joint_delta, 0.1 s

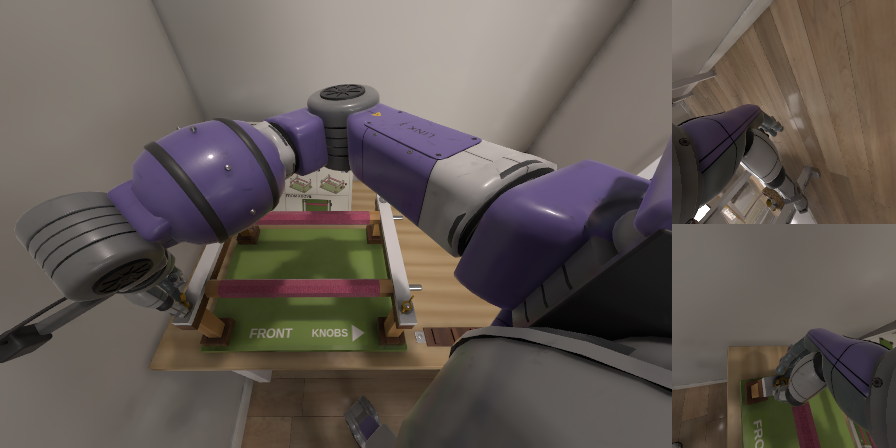R joints 108 17 -91 115 57 -88 86, 413 63 958, -18 -4 -98, 96 21 -19, 18, tips 15 30 124, 24 63 125, 6 63 125, -10 40 66. L joints 15 26 -96 32 97 -33 75, -196 246 483, -65 -65 -40, 31 -70 64, 96, tips 15 12 123, 21 -106 124, 4 -106 125, -13 -107 122. Torso joints 445. Base. Head -40 50. Camera 140 -50 1325, 49 -42 -76, -64 -76 0

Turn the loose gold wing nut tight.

R483453515472498381699497t501502499i500500500m500499500r500500500 L500501499502499500502500 B500500500
